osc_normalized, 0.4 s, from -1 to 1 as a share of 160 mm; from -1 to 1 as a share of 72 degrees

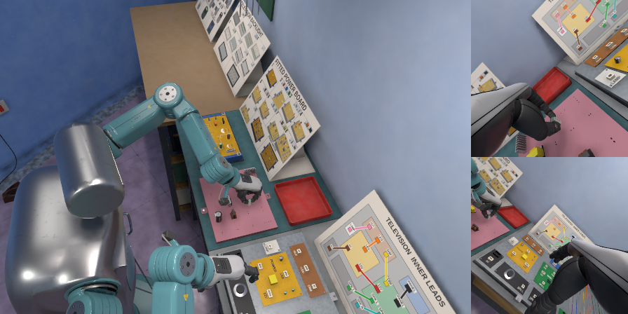R 404 -253 1120, 0 0 -100, 100 0 0, 96, tips 15 -12 123, 21 106 124, 4 106 125. L 572 58 934, 5 0 -100, -100 -2 -5, 1, tips 15 -34 124, 16 -57 125, 7 -44 63. Base. Camera 317 -536 1916, 20 61 -76, 96 -28 3

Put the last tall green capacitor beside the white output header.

[0.000, 0.000, 0.000, 0.000, 0.000, 0.000, -1.00, 0.000, 0.000, 0.000, 0.000, 0.000, 0.000, 0.000, 0.000, 0.000, 0.022, 0.671, 0.003, -0.001, 0.004, -0.369, 1.00, 0.000, 0.000, 0.000, 0.000, 0.000, 0.000, 0.000, 0.000, 0.000, 0.000, 0.000, 0.000]
